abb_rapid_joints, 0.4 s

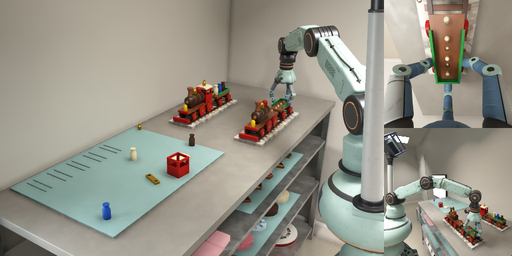R joints 50 58 48 6 71 -21, 423 -517 76, -2 2 -100, 86 -50 -2, 59, tips 0 -38 147, 33 18 146, -32 18 146. Torso joints 286. Base. Camera -189 1202 683, 50 -78 -39, -84 -54 1
MoveAbsJ [49.9,58.0,47.5,5.7,71.2,-21.3], vmax, fine, tool0;
g_MoveTo 58.6;
Set_thumb [0.0,-38.4,146.6];
Set_index [32.5,17.5,146.3];
Set_middle [-31.6,18.4,146.0];
Set_torso [286.2];
Set_base [0.0,0.0,0.0];

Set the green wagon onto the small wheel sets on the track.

MoveAbsJ [49.9,58.0,47.5,5.7,71.3,-21.3], vmax, fine, tool0;
g_MoveTo 63.6;
Set_thumb [0.0,-41.9,146.7];
Set_index [35.5,19.2,146.5];
Set_middle [-34.8,20.1,146.2];
Set_base [0.0,0.3,0.0];
